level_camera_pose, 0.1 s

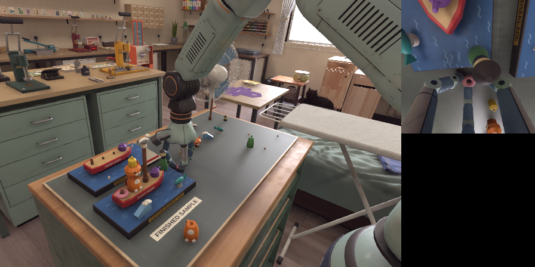R -38 406 602, 1 100 -1, -31 1 95, 22, tips 0 -18 146, 17 10 147, -17 10 147. Base. Camera 433, 3 44 90, 100 -6 0
R490601400501600499469501595022t500500500i500500500m500500500 B500500500

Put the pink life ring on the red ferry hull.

R490600400501600499469501595008t500506497i491495496m509495496
